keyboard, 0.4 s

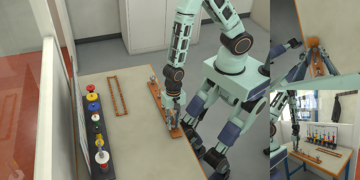R 143 903 753, 4 99 -14, -95 0 -32, 29. Base. Camera 946, -3 67 74, 100 4 0

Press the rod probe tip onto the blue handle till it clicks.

> f2 x29
